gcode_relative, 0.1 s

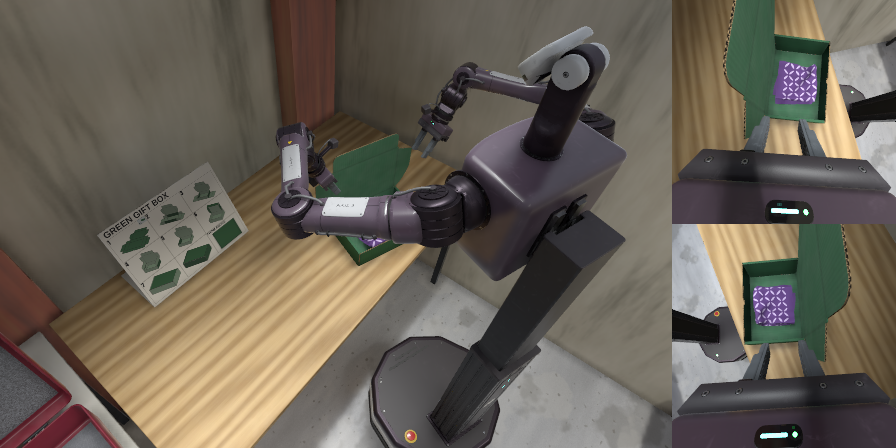R 539 -184 1071, 0 48 -88, 100 0 0, 40. L 548 168 1072, 1 -48 -88, -100 -2 0, 40. Base. Camera -292 684 2073, 54 -34 -77, -52 -85 1

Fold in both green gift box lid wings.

T1 G91 G1 X11.1 Y-8.3 Z2.2 A0.8 B0.4 C-0.1 S40.4
T2 G91 G1 X12.0 Y7.6 Z1.2 A-0.9 B0.3 C-0.3 S40.4
